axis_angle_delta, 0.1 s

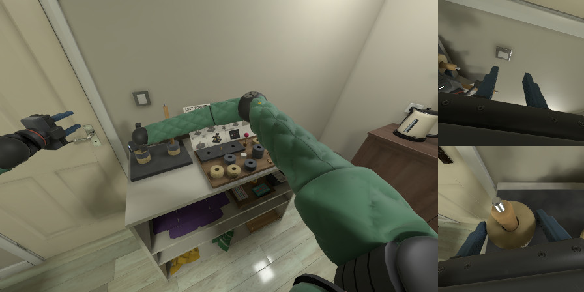R 952 129 976, 70 26 -67, 35 -94 0, 86. L 840 297 1220, 90 -43 0, 0 0 100, 44. Base. Head -22 34. Camera 147 -28 1462, 76 -32 -57, -38 -93 1

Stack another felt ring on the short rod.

right position: -2.0 -1.1 1.0; rotation: 0.68 -0.72 0.11 0.1
left position: 0.0 0.0 0.0
base: 0.0 0.0 0.0
head: 0.1 0.0
